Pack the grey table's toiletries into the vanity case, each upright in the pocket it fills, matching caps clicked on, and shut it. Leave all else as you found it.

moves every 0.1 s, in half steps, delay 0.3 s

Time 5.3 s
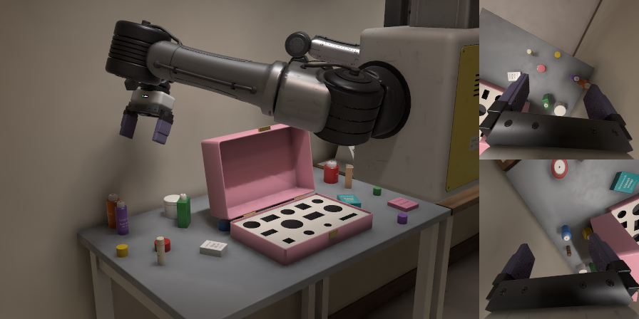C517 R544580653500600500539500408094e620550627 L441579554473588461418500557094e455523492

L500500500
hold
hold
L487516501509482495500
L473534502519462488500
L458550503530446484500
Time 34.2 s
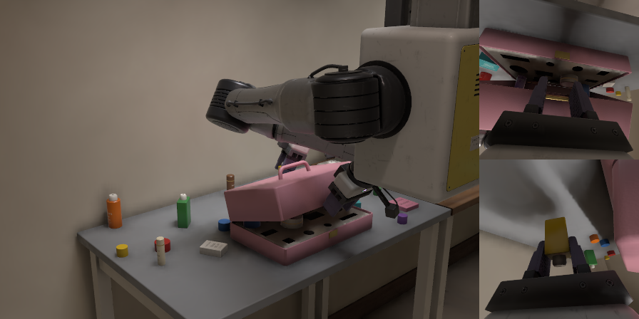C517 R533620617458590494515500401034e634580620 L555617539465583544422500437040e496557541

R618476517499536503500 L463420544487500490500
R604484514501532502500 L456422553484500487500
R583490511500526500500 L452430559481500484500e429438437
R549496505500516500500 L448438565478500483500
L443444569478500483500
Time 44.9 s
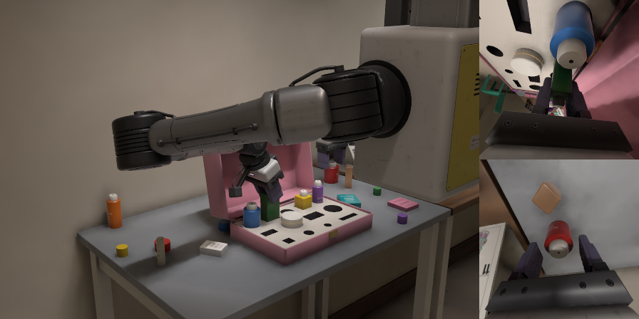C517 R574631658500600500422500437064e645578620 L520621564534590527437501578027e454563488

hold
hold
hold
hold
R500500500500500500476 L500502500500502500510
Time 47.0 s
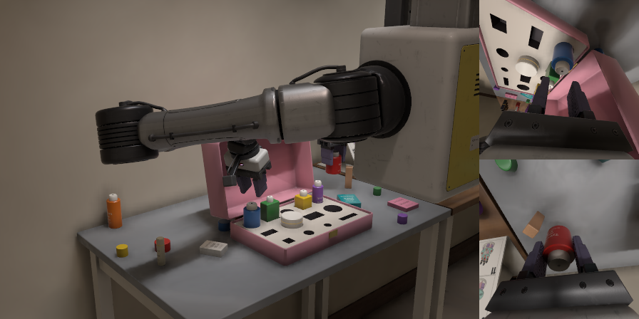C517 R572621640500600500422500437046e651575620 L506611552517595527415500552034e450556477

R490486380 L389534472479426502500
R488492380 L393542483480430499500
R484500380 L397548495482434498500
R477506385 L406552500486438497500
R470514389e437526497 L416554505490444495500
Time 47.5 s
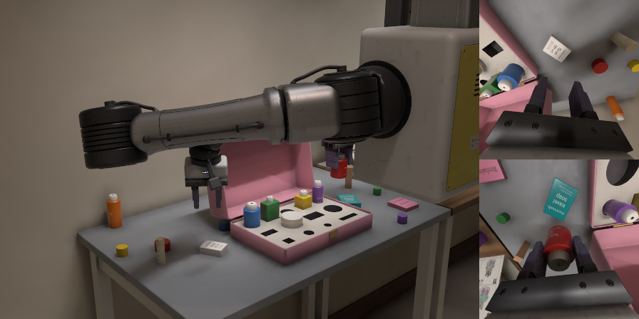C517 R570615609501600500422500437046e651577619 L478616540499599513401501489044e448553460

R467520403e434514500 L429552506492454497500
R465526421501500502500e435520493 L443548509495464498500
R471528447501500502500 L462542508497476499500
R485526473 L482534503
R496520495 L498522501500498500500
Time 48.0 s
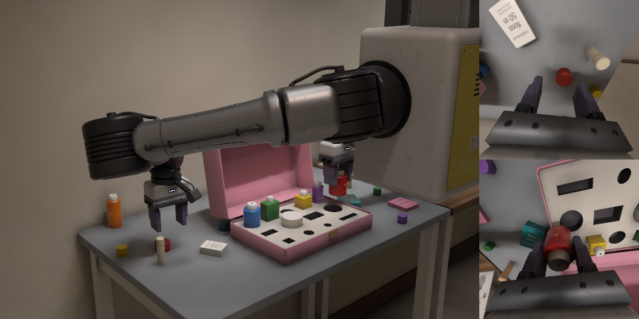C517 R564618582501600500422500437046e638584618 L456629540500600501418500443055e449557462

L503512501
R501504502
hold
hold
R500498500
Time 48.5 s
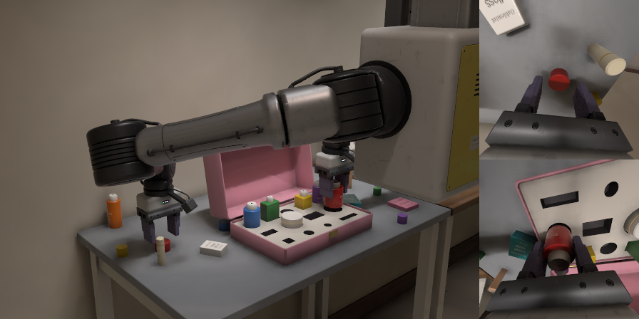C517 R561623577500600500422500437046e632589615 L452636541500600500422500437055e450561464

hold
hold
R498506501 L503510501
R500512500 L503522501e502506510
R500516500 L503534501e502508512
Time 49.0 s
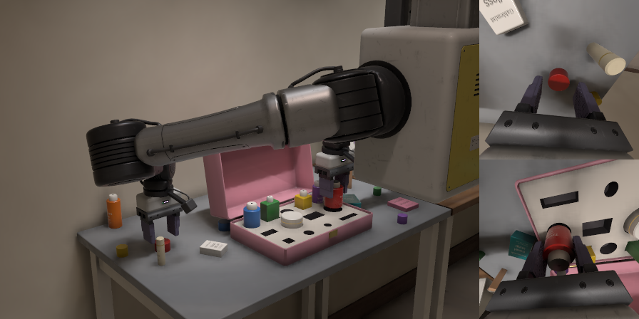C517 R561623577500600500422500437046e632589615 L452636541500600500422500437055e450561464

R501518502 L500534500
R500528500 L500524500
R500534500 L500512500
R500530500 L500504500
R500518500
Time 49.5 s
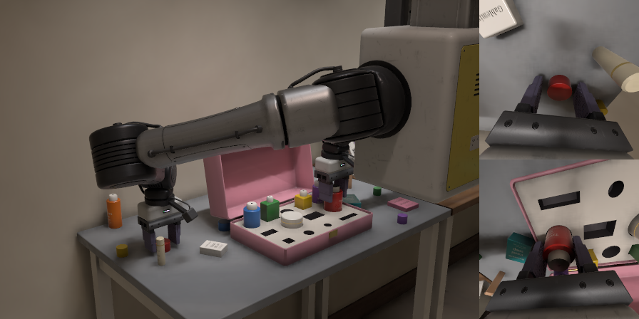C517 R561627577500600500422500437046e633590615 L453642541500600500422500437055e450563466

R500510500
hold
hold
R500500500500500500510 L500500500500500500460
R500500500500500500509 L500500500500500500460
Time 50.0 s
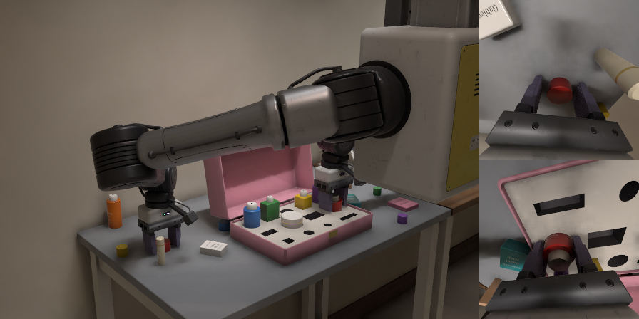C517 R561633577500600500422500437046e634592613 L453643541500600500422500437055e450564466

L500500500500500500460
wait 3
L500500500500500500460
L500500500500500500462
R500498500 L500498500
R500486500 L500486500
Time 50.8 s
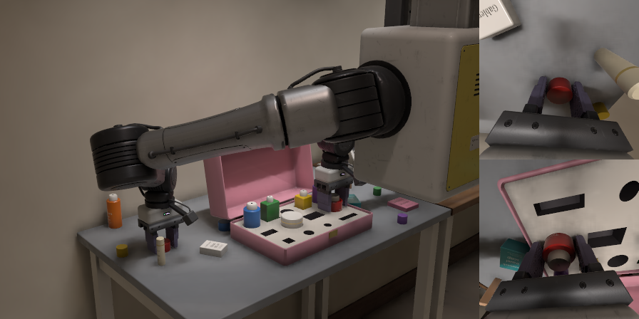C517 R561633577500600500422500437055e634592613 L453643541500600500422500437038e450564466

R501470502 L502468499
R500450511500498500500 L513444499501500502500
R500438523500496500500 L528424500
R506432549503494501500 L543406501503498503500
R514436576503494501500 L555398503505498502500
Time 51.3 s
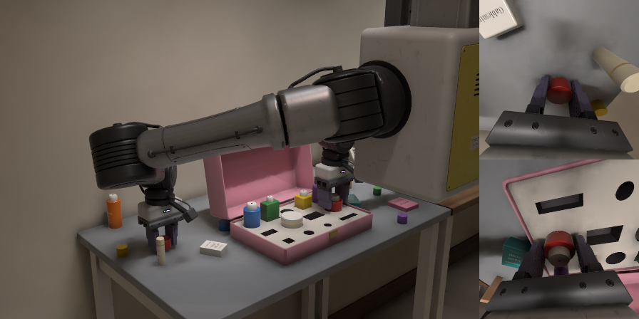C517 R561630577500600500422500437055e633591614 L453640541500600500422500437037e450562465

R522444601500492500500 L569394508506500504500e494454500
R523456620500492500495 L582396511
R520468629500492500500 L593404520503500503500
R517478633500492500500 L602416525503500503500
R512486632500490500500 L612434534503500503500
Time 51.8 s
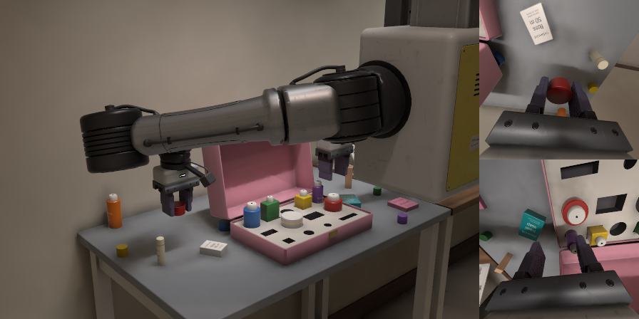C517 R563614592499600500426500433055e639580619 L464616541497600504423500437037e448553461

R509492629502492499500e514468508 L617452543
R505496614502494499500 L620474550
R503500591502496499500 L622490556499502498500e535498624
R502502551500496500500 L623510558497502497500e544510625
R500502517 L620522556496500495500e556514624
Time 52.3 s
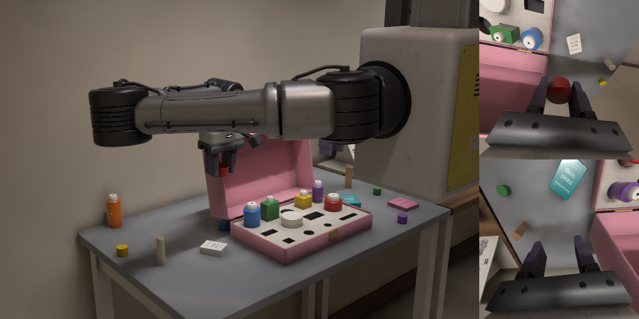C517 R567609625499600500431499428050e648570622 L491597548494600507423500437037e449546477

L622534554496500495500
L620540550496500495500
L619546548496500495500
L616554545
L611556539499500496500
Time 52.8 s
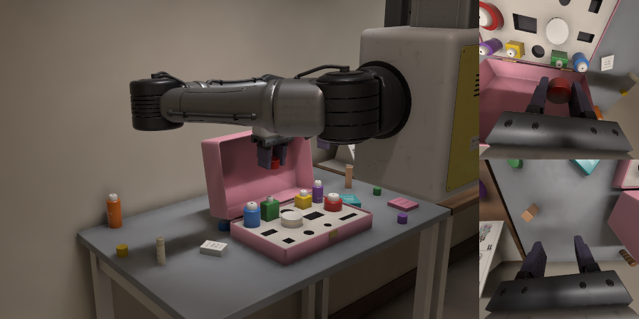C517 R567609638500600500433499426050e648568623 L522599563496600504422499437037e461549509

L603556533499500496500
L588552528e573534551
L568548521499500498500e562526538
L538538511
L512530504
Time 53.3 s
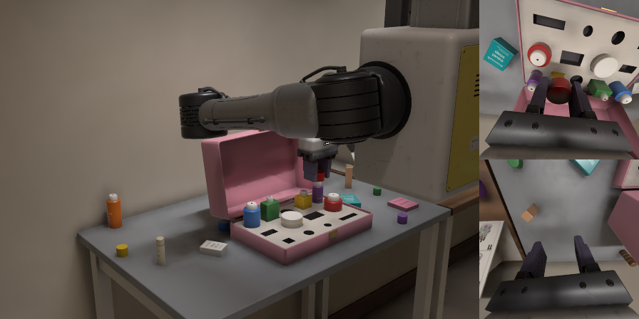C517 R567609638500600500433500426050e648568623 L551612574499600501422500437037e482560531

L498516501
hold
hold
L500500500
hold
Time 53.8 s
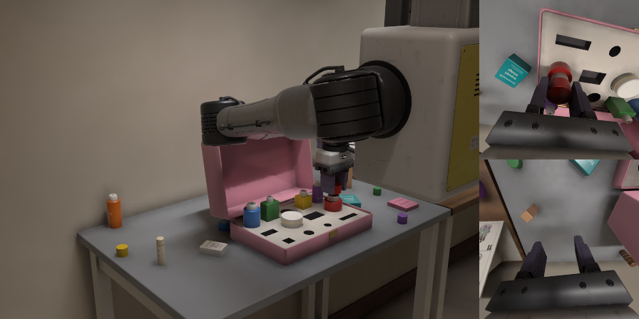C517 R567609638500600500433500426050e648568623 L561621577500600500422500437037e491565536

hold
L500506500
L500512500
L502520499
L500524500
L500532500
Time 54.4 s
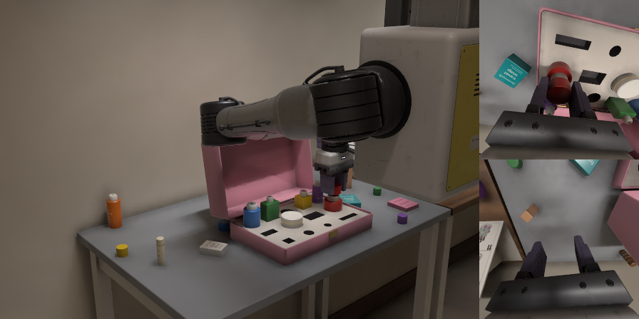C517 R567609638499600500433500426050e648568623 L561622577500600500422500437037e491566535

L500536500
L500530500
L500528500
L500516500
L500506500
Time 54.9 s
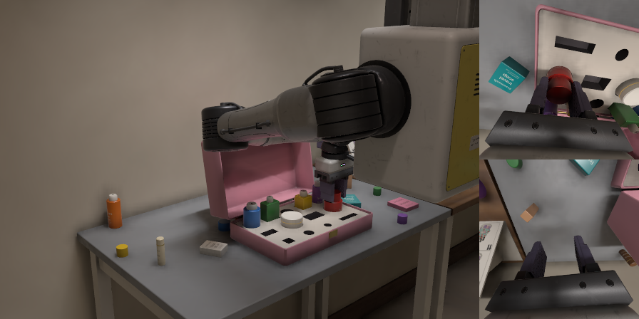C517 R567608638499600500433500426050e648568623 L561626577500600500422500437037e492568535

L500502500
hold
hold
hold
L500502500500500500510
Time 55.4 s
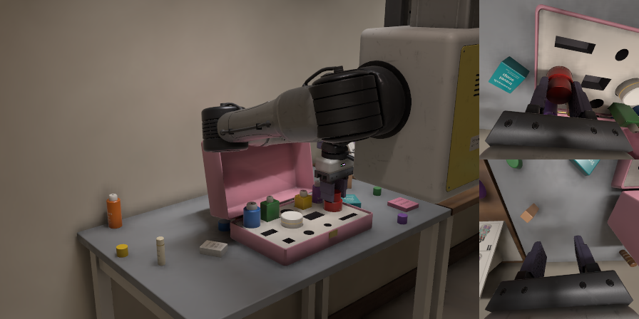C517 R567609638500600500433500426050e648568623 L561626577500600500422500437037e492569535

L500502500500500500508
hold
hold
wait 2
L500498500
L500486500
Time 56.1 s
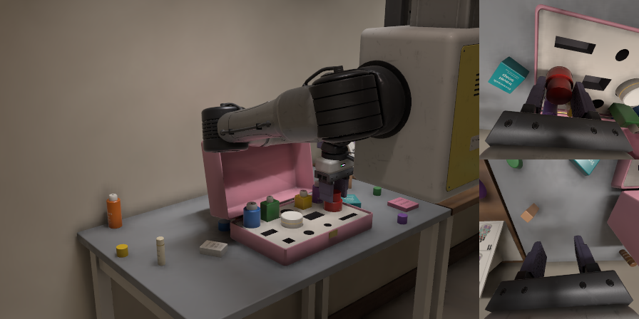C517 R567609638499600500433500426050e648568623 L561627577500600500422500437045e492569535

L496466501
L472436506
L446412510497500499500e459442488
L426396514e446434478
L418394515497500497500e447430473
L415396513495500498500e449438468
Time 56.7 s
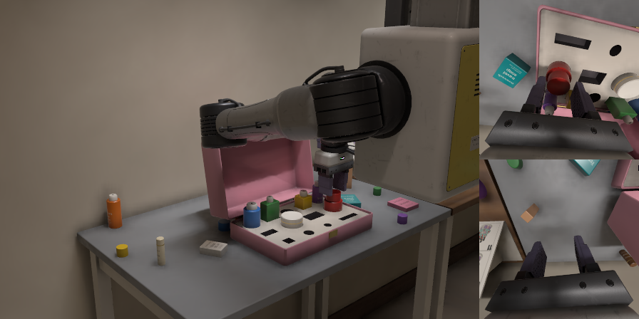C517 R567609638500600500433500426050e648568623 L559620577500600500422500437045e489565535

L414398516495500498511e455440468
L410400517495500498500e459442466
L408404518497500497500
L413416514497500497500
L425434512
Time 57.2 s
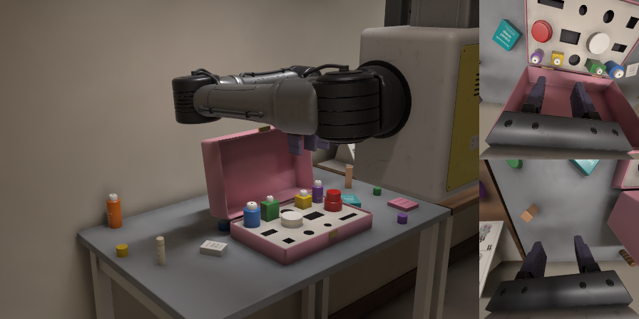C517 R567608638499600500433500426050e648568623 L538593581502600497422500437045e476548528

L456470508
L484502504
L500516500
L502510499
hold
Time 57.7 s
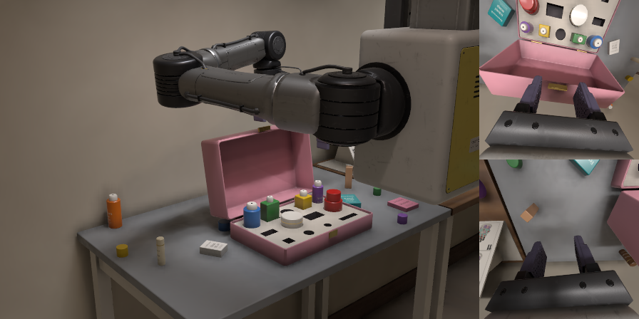C517 R567608638499600500433500426050e648569623 L519574584505600495422500437056e470538521

hold
hold
L500514500
L500526500
L500530500
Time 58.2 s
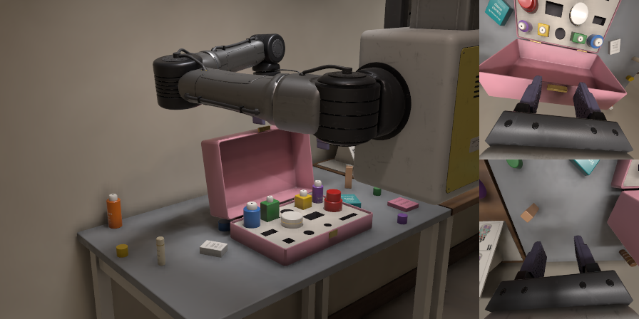C517 R567609638499600500433500426050e648569623 L519576584504600495422500437056e470539521

L500524500
L500516500
L500508500500500500460
L500502500500500500460
L500500500500500500460
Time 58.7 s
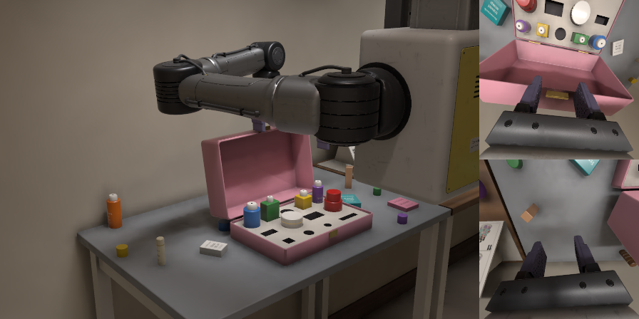C517 R567609638500600500433500426050e648569623 L519581584504600495422500437056e469543521

hold
L500500500500500500460
L500500500500500500460
L500500500500500500490
L500500500500500500490
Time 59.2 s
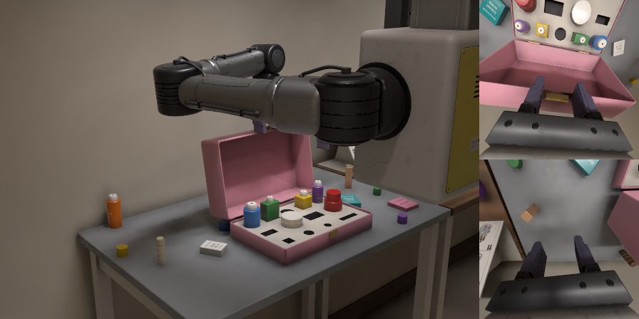C517 R567609638499600500433500426050e648569623 L519582584504600495422500437044e469543520

R500500500500500500490 L500500500500500500490
L504498494501500502500
L510498487503500503500
L522496472509500507500
R496500500 L534496459513500510500
R466504496503492503500 L545500444516500513500
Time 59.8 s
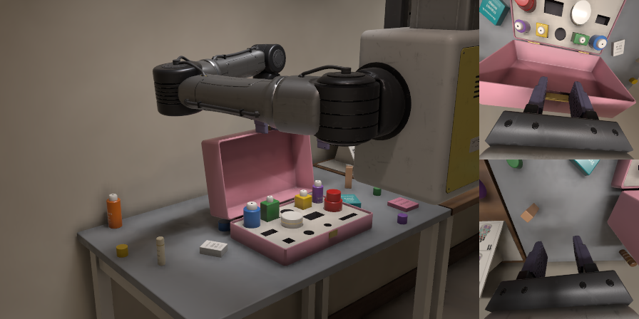C517 R567608638499600500433500426042e648569623 L519582584503600496422500437040e469543520

R430506491507484508500 L552506435519500516500e496486495
R396508486512474515500 L557516431522502517500e501488502
R378510483514470518500 L556524429522502517500
R366514481512466521500 L557532431522502517500
R364514482513464523500 L552538435519500516500
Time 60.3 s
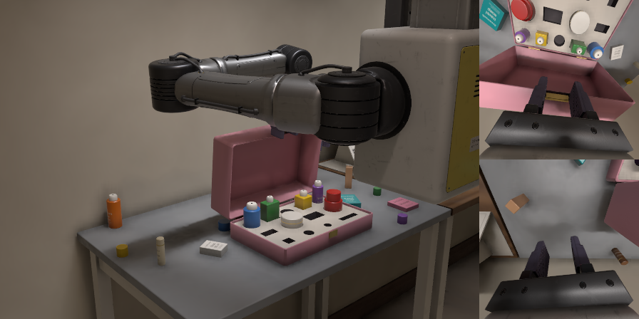C517 R558609637496600503438500421040e642570623 L529582571491599511423500436040e467541518

R362516480512462525500 L544538447517500515500
R362518480510462526500e409512481 L534534459513500512500
R364522482509466524500 L523526472509500507500
R374522484507470523500 L515516483504500505500
R389526485505474519500 L507508491e509482512
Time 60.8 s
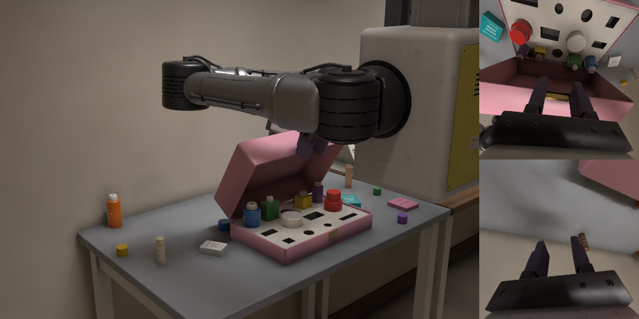C517 R523613632474596509466499406040e619574621 L542591556476592530423500437040e472542524

R412526489504480516500
R447526495501488508500 L500500500
R476522499
R494514502
R501508502
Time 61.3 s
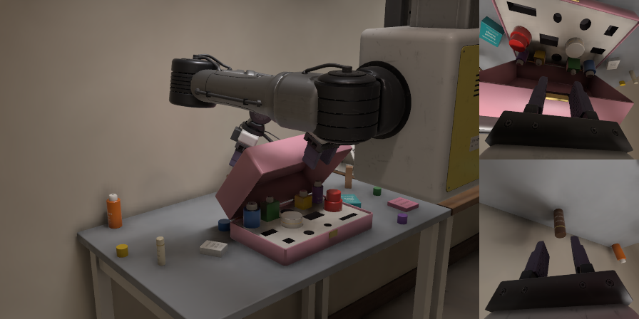C517 R495619628457590505489500401040e597577614 L545594552473591533423500437040e476542528

R500502500
hold
hold
R498510501
R496520501
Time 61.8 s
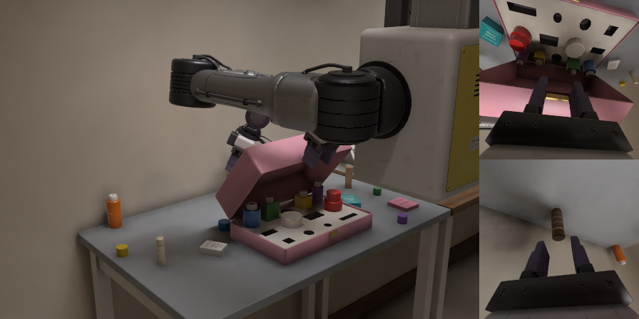C517 R494622628457590504490500401040e594579612 L545594553474591533423500437040e476542528

R492532501
R488534502
R490530502
R494522502
R496514501
